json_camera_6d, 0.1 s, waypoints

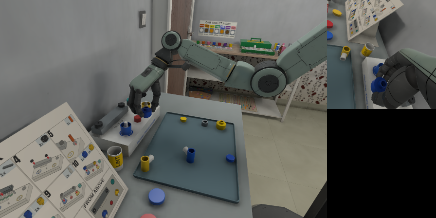R -66 4 738, -3 87 49, -82 26 -51, 35, tips 20 28 149, 31 82 150, 9 82 150, -13 50 70. Base. Camera 1291, 4 -87 -49
{"arm": {"position": [-0.066, 0.004, 0.738], "rotation": [0.567, 0.417, -0.710, -0.823, 0.256, -0.507], "gripper": 0.035, "thumb": [0.020, 0.028, 0.149], "index": [0.031, 0.082, 0.150], "middle": [0.009, 0.082, 0.150], "ring": [-0.013, 0.050, 0.070]}, "base": [0.000, 0.000, 0.000]}

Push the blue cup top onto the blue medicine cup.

{"arm": {"position": [-0.090, 0.003, 0.717], "rotation": [0.488, 0.441, -0.753, -0.872, 0.207, -0.443], "gripper": 0.021, "thumb": [0.020, 0.038, 0.147], "index": [0.030, 0.078, 0.149], "middle": [0.008, 0.077, 0.148], "ring": [-0.013, 0.050, 0.069]}, "base": [0.000, 0.000, 0.000]}
